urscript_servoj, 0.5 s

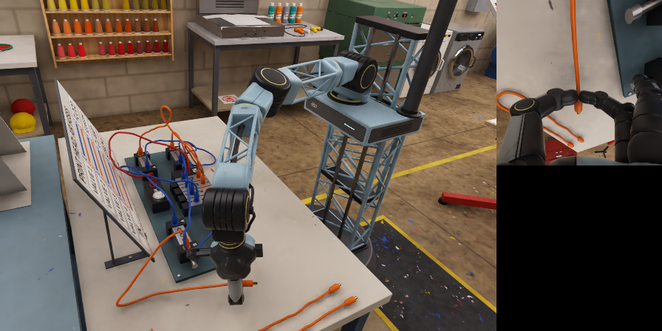R joints -10 85 71 46 114 -89 -7, 798 459 39, -20 -6 -98, -48 -87 15, 0, tips 0 -14 157, 30 101 174, 0 9 160, -30 101 174. Torso joints 559. Base. Camera 1107 930 746, -46 -71 -54, -87 49 8
servoj([-0.1816, 1.4867, 1.2308, 0.8072, 1.9896, -1.5510, -0.1229])
rq_move(255)
set_thumb([0.000, -0.014, 0.157])
set_index([0.030, 0.101, 0.174])
set_middle([0.000, 0.009, 0.160])
set_ring([-0.030, 0.101, 0.174])
set_torso([0.559])
set_base([0.000, 0.000, 0.0000])

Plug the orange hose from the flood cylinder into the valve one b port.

servoj([-0.1094, 1.4036, 1.2395, 0.9730, 2.0040, -1.5721, -0.0287])
set_thumb([0.000, -0.010, 0.156])
set_index([0.030, 0.108, 0.169])
set_middle([0.000, 0.004, 0.157])
set_ring([-0.030, 0.108, 0.169])
set_base([0.000, 0.000, 0.0004])
